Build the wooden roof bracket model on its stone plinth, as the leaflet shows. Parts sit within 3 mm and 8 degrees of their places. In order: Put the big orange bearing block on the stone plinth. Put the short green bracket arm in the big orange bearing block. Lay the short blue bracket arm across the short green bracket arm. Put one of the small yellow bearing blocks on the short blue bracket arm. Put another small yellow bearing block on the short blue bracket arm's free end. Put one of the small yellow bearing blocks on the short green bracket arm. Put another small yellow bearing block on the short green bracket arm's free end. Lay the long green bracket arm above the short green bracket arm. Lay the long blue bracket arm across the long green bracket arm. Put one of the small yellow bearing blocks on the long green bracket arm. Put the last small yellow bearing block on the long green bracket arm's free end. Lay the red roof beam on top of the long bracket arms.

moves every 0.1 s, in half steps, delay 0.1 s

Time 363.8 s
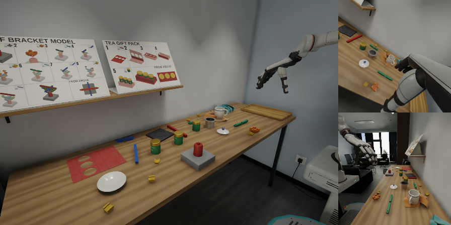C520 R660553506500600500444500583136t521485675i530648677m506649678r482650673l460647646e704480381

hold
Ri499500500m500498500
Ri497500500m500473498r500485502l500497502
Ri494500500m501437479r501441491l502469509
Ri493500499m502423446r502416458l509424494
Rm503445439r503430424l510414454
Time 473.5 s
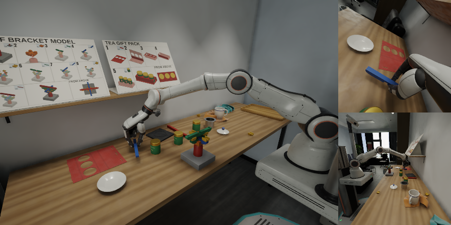C520 R451619452500600499403500476002t521548676i523580678m509563594r486558583l470558575e576528431

Rm500501496r499502498
R503496500
hold
R513486498500498500500r500502499
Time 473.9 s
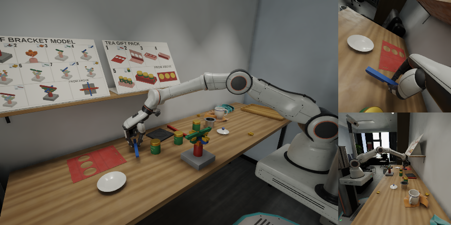C520 R451619452500600499403500476002t521548676i523580678m509564589r486559580l469560572e576529431

R532468495500496500500
R549448491500496500500
R566434488500496500500
R575430488499494499500
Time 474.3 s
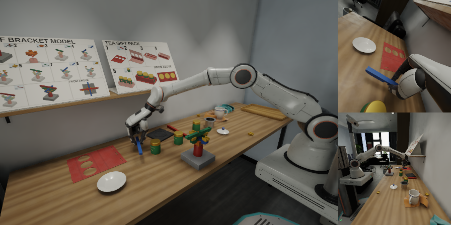C520 R459611451499600499404499474002t521548676i523580678m509564589r486561580l469559572e584515429

R577428488499492499500
R577430488498492496500
R577430485498492496500
R580432485498492496500
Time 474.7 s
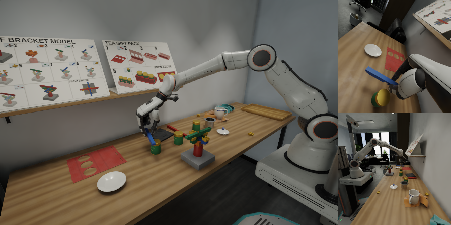C520 R475596448499600499405499469002t521548676i523580678m509564589r486561580l469559572e599499425

R584434486498492496500
R586438484498492496500
R590442483498490496500
R596454483498488496500
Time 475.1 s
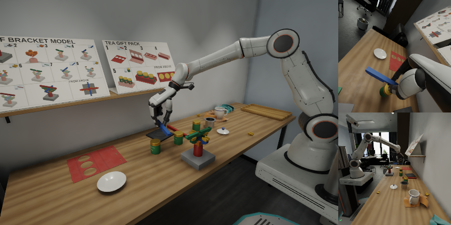C520 R493583445499600499407498463002t521548676i523580678m509564589r486561580l469559572e615488419

R598468483497488494500
R601482483497484494500
R604492482497482494500
R601504485497480494500
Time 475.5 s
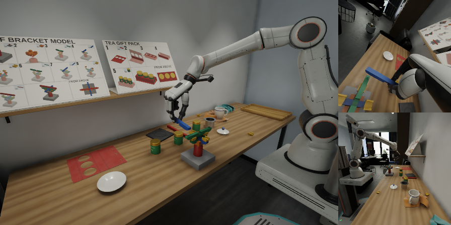C520 R515577441499600498411499454002t521548676i523580678m509564589r486561580l469559572e630482414

R592516490497476494500
R568528495497478494500
R537540499498486496500
R514534500498494496500
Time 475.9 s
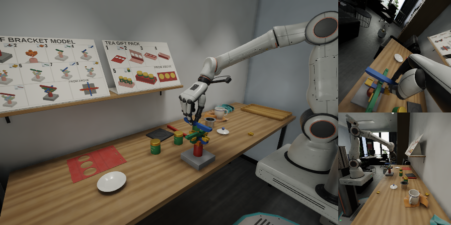C520 R531581439500600498419499441002t521548676i523580678m509564589r486561580l469559572e636480412

hold
hold
R503498500
hold
